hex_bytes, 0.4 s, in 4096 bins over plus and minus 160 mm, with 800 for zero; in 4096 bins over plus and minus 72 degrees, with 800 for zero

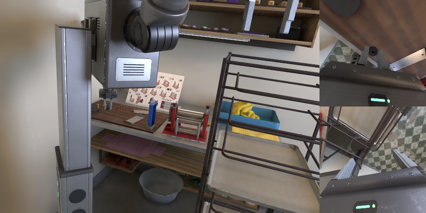R 266 -28 636, 0 100 0, 45 0 -89, 110. L -285 525 1441, 1 100 0, 98 -1 22, 24. Base. Camera 1423, 3 32 95, 99 -10 0

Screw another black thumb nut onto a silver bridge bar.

800800800800800800000766C105F47F480364EFFF800800800
